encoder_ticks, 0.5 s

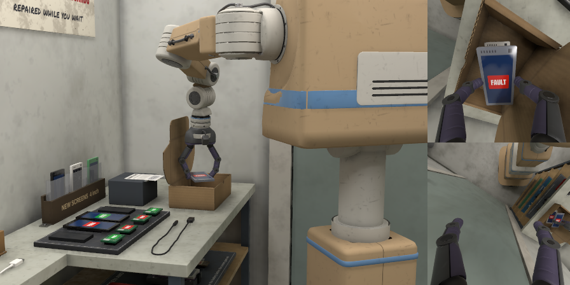R joints 160 17 -129 93 -84 63 55, 334 -237 476, 0 0 -100, 0 100 0, 126, tips 0 -74 146, 0 74 147. L joints 89 18 -112 63 -65 5 46, 503 241 83, 11 0 -99, 3 100 0, 54, tips 0 35 146, 0 -36 146. Torso joints 614. Base. Camera -994 628 398, 95 -27 -14, -28 -96 0
3866,2242,583,3103,1097,2769,2675,126,0,-74,146,0,74,147,3066,2254,771,2764,1309,2105,2567,54,0,35,146,0,-36,146,614,0,0,2048

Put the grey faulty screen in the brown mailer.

3866,2242,583,3103,1096,2769,2676,126,0,-74,146,0,74,147,2988,2216,749,2671,1373,2097,2531,40,0,22,144,0,-15,142,613,0,0,2048
